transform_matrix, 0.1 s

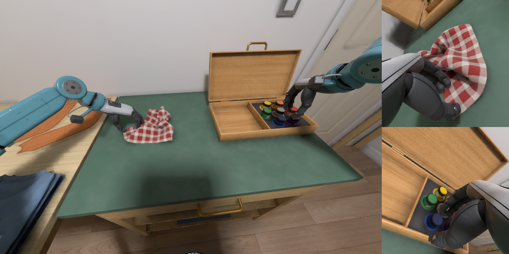R 532 -393 131, 0 0 -100, 96 -26 0, 44, tips 15 17 124, 21 77 125, 4 77 125. L 633 195 16, 1 -1 -100, -32 95 -2, 37, tips 15 -21 124, 21 -73 125, 4 -73 125. Base. Head -7 45. Camera 227 -10 394, 71 -9 -70, -12 -99 0
right matrix: 0.263 0.965 0.003 0.532 0.965 -0.263 0.003 -0.393 0.003 0.002 -1.000 0.131; gripper: 0.044; thumb: 0.015 0.017 0.124; index: 0.021 0.077 0.125; middle: 0.004 0.077 0.125
left matrix: -0.949 -0.315 0.008 0.633 -0.315 0.949 -0.014 0.195 -0.003 -0.016 -1.000 0.016; gripper: 0.037; thumb: 0.015 -0.021 0.124; index: 0.021 -0.073 0.125; middle: 0.004 -0.073 0.125
base: 0.000 0.000 0.000
head: -0.122 0.781

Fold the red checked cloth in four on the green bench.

right matrix: 0.263 0.965 0.002 0.532 0.965 -0.263 0.002 -0.393 0.003 0.002 -1.000 0.131
left matrix: -0.949 -0.314 0.006 0.627 -0.314 0.949 -0.014 0.208 -0.001 -0.016 -1.000 0.015; gripper: 0.039; thumb: 0.015 -0.020 0.124; middle: 0.004 -0.074 0.125
head: -0.119 0.780
